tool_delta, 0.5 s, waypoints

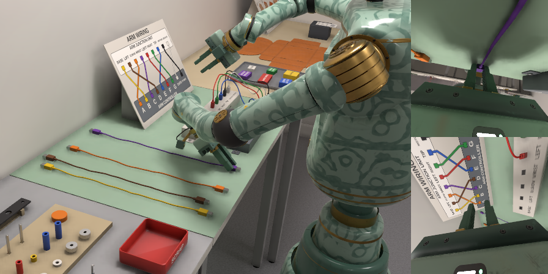R 26 521 1541, -66 70 26, 66 71 -25, 23. L 125 714 1243, 66 70 -26, 37 0 93, 15. Base. Camera 729, 3 45 89, 100 -7 0

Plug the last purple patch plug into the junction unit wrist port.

R498500505500501555500 L434500460500510500485 B500500500
